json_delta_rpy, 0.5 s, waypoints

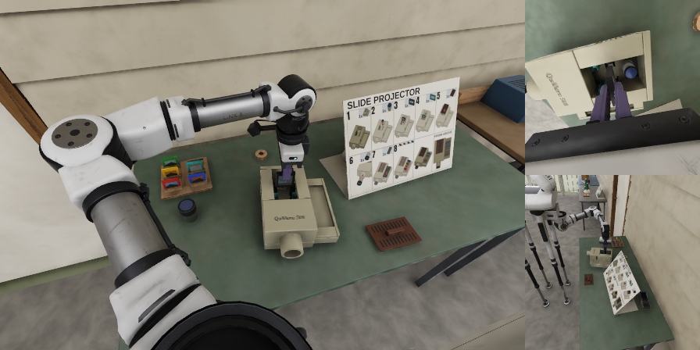R 644 -217 146, 0 1 -100, 97 -25 0, 9. Base. Camera 245 -24 621, 64 -20 -74, -30 -95 0

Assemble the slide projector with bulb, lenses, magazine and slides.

{"arm": {"position": {"x": -0.7, "y": 0.3, "z": -41.5}, "rotation": {"roll": 0.2, "pitch": -0.2, "yaw": -0.1}, "grip": 0.00}, "base": {"forward": -0.2, "left": -0.1, "turn_left": 0.0}}
